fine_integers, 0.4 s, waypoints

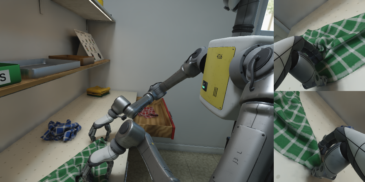R 612 -121 817, 4 1 -100, 92 39 4, 44, tips 14 20 134, 25 80 136, 6 81 135, -11 81 131. L 547 125 817, 4 1 -100, -97 -25 -4, 43, tips 14 -21 134, 25 -80 135, 6 -80 135, -11 -81 131. Base. Camera 402 613 1313, 3 -96 -26, -100 -5 7
61183,-12102,81718,17262,25952,497,4423,1356,2024,13436,2517,8047,13554,647,8086,13516,-1131,8118,13140,54739,12458,81744,-24652,19017,-384,4275,1378,-2137,13403,2523,-8024,13523,642,-8040,13541,-1127,-8098,13145,0,0,0

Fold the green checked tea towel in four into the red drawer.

61209,-12108,81180,17196,26083,471,4388,1339,2057,13438,2515,8052,13552,645,8012,13512,-1128,8064,13157,54782,12519,81271,-24663,18997,-276,4295,1403,-2107,13380,2521,-8029,13520,640,-8046,13538,-1125,-8102,13142,72,60,-4
